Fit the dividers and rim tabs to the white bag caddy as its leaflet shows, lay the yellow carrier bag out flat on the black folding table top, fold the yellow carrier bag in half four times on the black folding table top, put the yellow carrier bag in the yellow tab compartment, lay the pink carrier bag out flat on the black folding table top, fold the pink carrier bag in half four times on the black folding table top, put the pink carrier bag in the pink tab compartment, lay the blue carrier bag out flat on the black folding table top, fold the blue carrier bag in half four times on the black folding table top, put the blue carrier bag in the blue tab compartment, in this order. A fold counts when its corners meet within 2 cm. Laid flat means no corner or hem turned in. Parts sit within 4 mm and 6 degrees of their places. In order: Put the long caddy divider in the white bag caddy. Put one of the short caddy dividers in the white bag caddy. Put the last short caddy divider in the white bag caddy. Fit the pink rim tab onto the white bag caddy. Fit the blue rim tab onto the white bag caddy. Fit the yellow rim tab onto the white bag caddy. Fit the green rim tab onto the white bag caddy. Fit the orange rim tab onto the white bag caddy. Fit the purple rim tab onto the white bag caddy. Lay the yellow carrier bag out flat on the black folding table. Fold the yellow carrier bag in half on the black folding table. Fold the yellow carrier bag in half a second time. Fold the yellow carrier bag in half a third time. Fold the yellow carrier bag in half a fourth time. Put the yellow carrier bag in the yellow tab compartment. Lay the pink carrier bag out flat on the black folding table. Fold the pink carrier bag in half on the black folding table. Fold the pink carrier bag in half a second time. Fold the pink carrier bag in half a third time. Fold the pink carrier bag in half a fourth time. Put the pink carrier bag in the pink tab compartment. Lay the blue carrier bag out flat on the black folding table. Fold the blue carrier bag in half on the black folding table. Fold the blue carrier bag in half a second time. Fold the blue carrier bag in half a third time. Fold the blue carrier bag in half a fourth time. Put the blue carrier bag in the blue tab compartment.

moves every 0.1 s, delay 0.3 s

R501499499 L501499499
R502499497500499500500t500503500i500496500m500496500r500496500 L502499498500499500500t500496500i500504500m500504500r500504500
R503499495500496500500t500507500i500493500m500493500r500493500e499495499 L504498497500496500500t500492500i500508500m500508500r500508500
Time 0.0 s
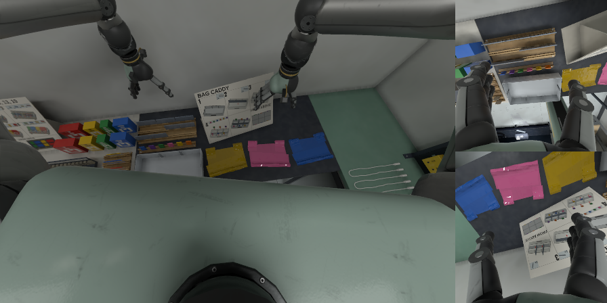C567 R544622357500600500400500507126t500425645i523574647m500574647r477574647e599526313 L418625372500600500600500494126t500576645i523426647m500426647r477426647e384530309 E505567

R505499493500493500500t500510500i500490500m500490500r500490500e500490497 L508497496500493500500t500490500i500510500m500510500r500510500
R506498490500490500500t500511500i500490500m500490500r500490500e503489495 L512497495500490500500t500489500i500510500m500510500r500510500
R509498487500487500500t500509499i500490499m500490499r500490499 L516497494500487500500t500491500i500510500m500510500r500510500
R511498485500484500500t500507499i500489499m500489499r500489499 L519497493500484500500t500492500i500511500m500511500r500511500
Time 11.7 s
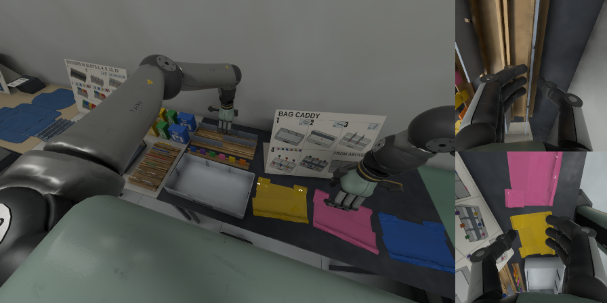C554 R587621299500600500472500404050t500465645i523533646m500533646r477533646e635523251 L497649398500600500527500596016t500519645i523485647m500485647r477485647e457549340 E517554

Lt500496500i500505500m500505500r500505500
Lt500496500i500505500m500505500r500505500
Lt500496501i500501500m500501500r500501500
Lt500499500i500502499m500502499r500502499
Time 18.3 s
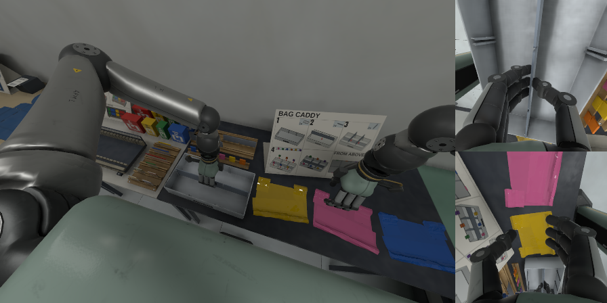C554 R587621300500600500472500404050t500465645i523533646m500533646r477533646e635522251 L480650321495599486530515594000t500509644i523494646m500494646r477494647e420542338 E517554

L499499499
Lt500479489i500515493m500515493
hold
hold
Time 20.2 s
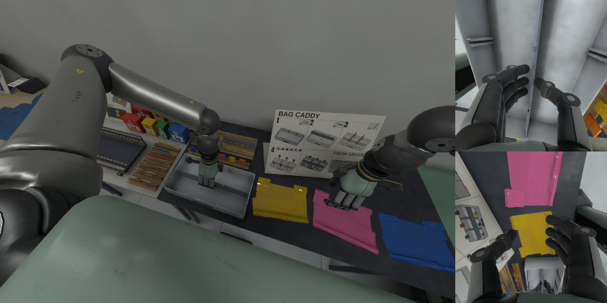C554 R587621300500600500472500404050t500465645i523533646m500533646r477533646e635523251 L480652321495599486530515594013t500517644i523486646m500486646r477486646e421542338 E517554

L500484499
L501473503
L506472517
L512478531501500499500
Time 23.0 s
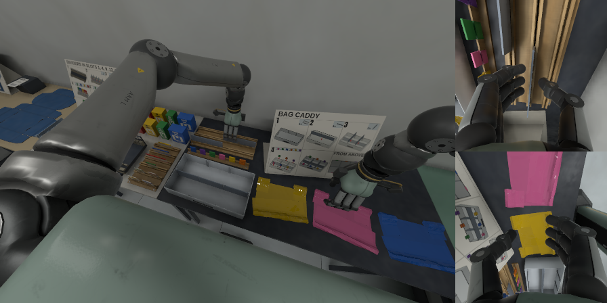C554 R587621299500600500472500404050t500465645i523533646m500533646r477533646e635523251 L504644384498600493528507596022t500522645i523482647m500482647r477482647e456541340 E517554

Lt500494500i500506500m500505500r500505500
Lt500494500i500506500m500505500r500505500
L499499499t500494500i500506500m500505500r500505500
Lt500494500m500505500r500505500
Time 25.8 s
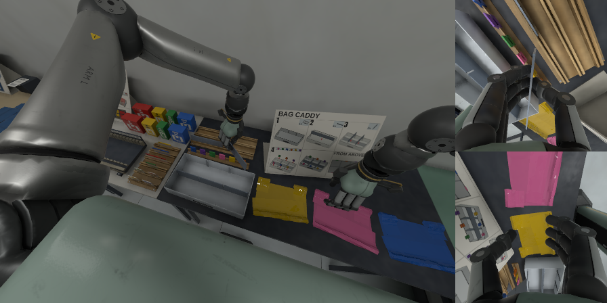C554 R587621300500600500472500404050t500465645i523533646m500533646r477533646e635523251 L500632357491600500586508551000t500508644i523494647m500493646r477493646e445523337 E517554

L496500476500519500500
L496499476500519500500
L495499476500518501500
L495500476501519501500
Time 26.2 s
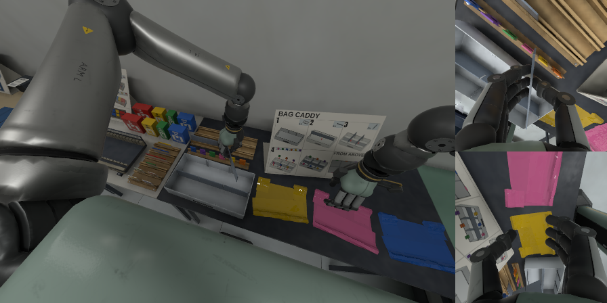C554 R587621300500600500472500404050t500465645i523533646m500533646r477533646e635523251 L499632348490599503595509529000t500508644i523494647m500493646r477493646e444520337 E517554

L496500476501519501500e507493497
L496500476500518501500
L496500478500517501500
L497503484500513501500
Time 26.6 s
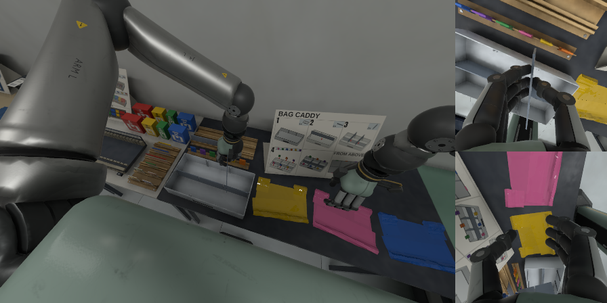C554 R587621300500600500472500404050t500465645i523533646m500533646r477533646e635523251 L498632336490599507599510497000t500508644i523494647m500493646r477493646e444518336 E517554

L498504490500508500500
L498503495
L498501498
hold
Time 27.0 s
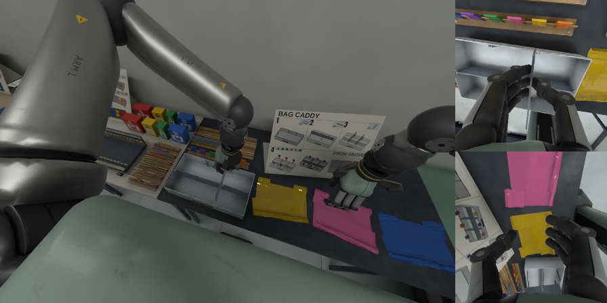C554 R587621300500600500472500404050t500465645i523533646m500533646r477533646e635523251 L497633328490599510596512473000t500508644i523494647m500493646r477493646e447516335 E517554

hold
hold
L499500498500500498500
L500500498499499497500
L499500498
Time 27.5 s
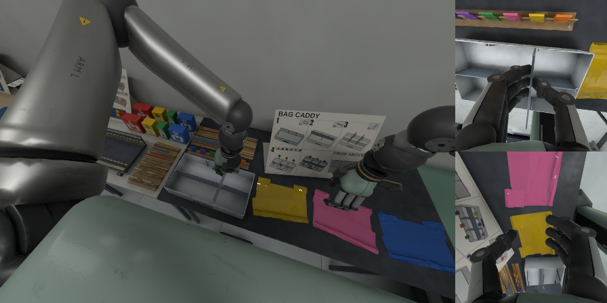C554 R587621300500600500472500404050t500465645i523533646m500533646r477533646e635523251 L497634326491599510595512470000t500508644i523494647m500493646r477493646e447516335 E517554

L499500499
L499502499
L500504499
L500505499i500515492
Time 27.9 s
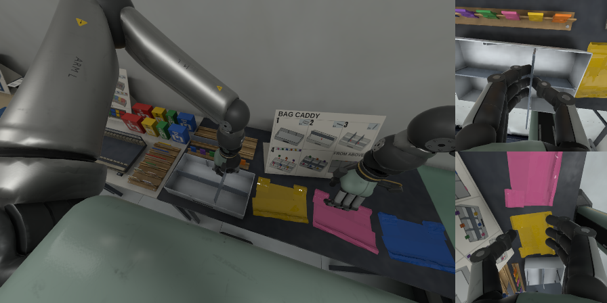C554 R587621300500600500472500404050t500465645i523533646m500533646r477533646e635523251 L497634326493599509595509471000t500508644i523494647m500493646r477493646e445517336 E517554

L499505500
L498504498
L498504496
L498504497499500500500
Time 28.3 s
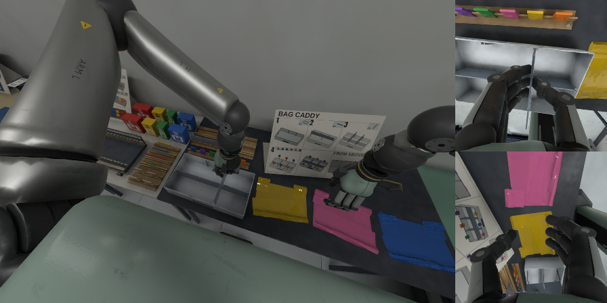C554 R587621300500600500472500404050t500465645i523533646m500533646r477533646e635523251 L497636326493599509595509471000t500508644i523494647m500493646r477493646e446518336 E517554

L499504500498500500500
L499505501497500501500
L499505501496500501500
L500505501496500501500
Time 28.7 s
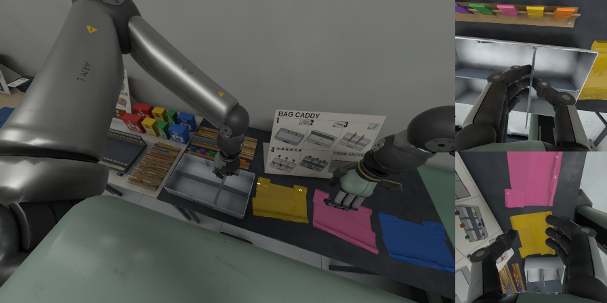C554 R587621300500600500472500404050t500465645i523533646m500533646r477533646e635523251 L497638325493599509595509471000t500508644i523494646m500493646r477493646e446520337 E517554

L499505501
L499505500
L499504499
L500504500
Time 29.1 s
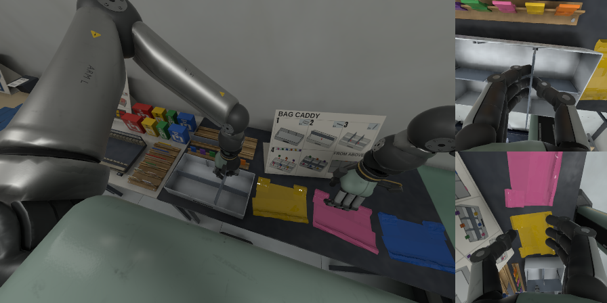C554 R587621300500600500472500404050t500465645i523533646m500533646r477533646e635523251 L497640326492600503595509471000t500508644i523494646m500493646r477493646e446522337 E517554

L500505500
L499505499
L499505499
L499505500
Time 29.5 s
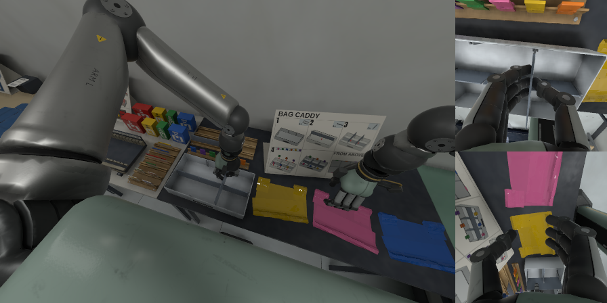C554 R587621300500600500472500404050t500465645i523533646m500533646r477533646e635523251 L497643326492600503595509471000t500508644i523494646m500493646r477493646e447524338 E517554

L499505500
L499505499
L499505499
L499505499
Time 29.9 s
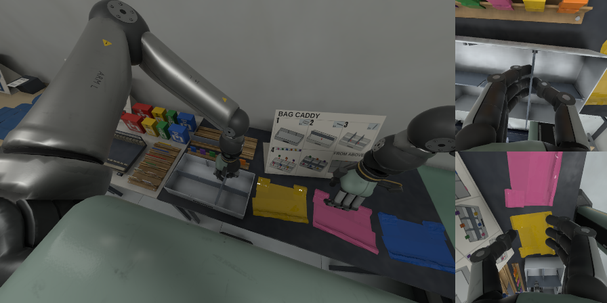C554 R587621300500600500472500404050t500465645i523533646m500533646r477533646e635523251 L497645326492600503595509471000t500508644i523494646m500493646r477493646e447526339 E517554

L499505499e500508502
L499505500e499510502
L499505500e498510502
L499505499e499510502
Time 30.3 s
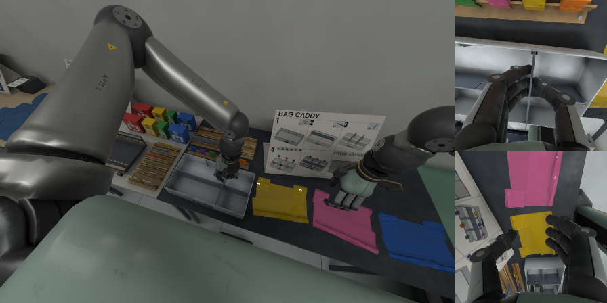C554 R587621300500600500472500404050t500465645i523533646m500533646r477533646e635523251 L497648326492600503595509471000t500508644i523494646m500493646r477493646e448528339 E517554

L499504499e501508501
L499505499e501506501
L499505499e501506501
L499503500
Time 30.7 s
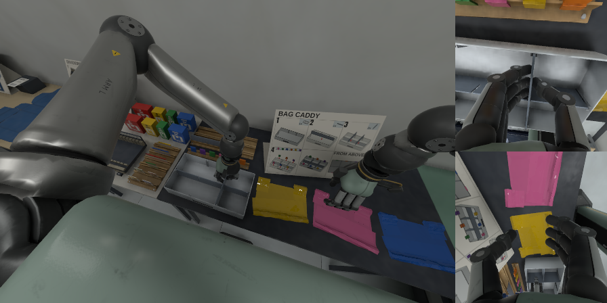C554 R587621300500600500472500404050t500465645i523533646m500533646r477533646e635523251 L497650326492600503595509471000t500508644i523494646m500493646r477493646e447532340 E517554

L499499499
hold
L499500500
hold
